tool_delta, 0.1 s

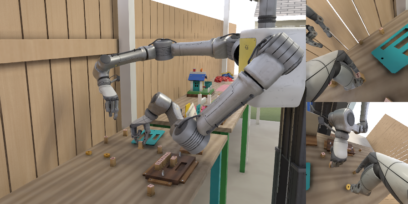R -195 350 1351, 0 100 0, 45 0 -90, 25, tips 14 22 134, 16 79 136, 7 48 80, -11 44 71. L -66 480 1339, 0 100 0, 94 0 -34, 6, tips 16 -33 134, 17 -64 136, 7 -47 74, -11 -44 66. Base. Camera 543, 0 21 98, 100 1 0

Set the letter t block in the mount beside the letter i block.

R500500500500500500501t500501500i500500500m500500500r500500500 L485523466499500501494t501489497i502512496m500500497r500499498 B500500500
